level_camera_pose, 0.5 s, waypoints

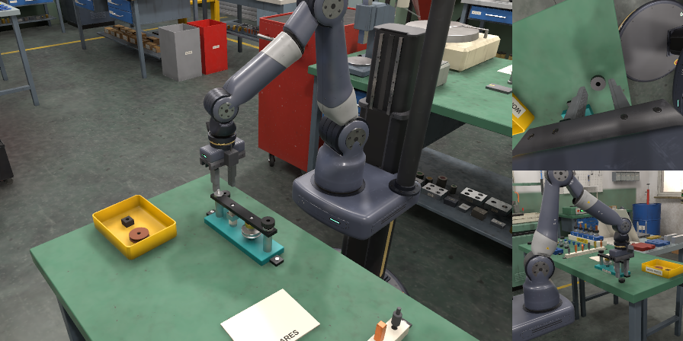R -81 612 970, 0 100 0, 75 0 67, 40. Base. Camera 1475, 0 51 86, 100 -1 0
R480653493500600500575500567040 B500500500

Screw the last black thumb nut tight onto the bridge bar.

R480660493500600500574500567041
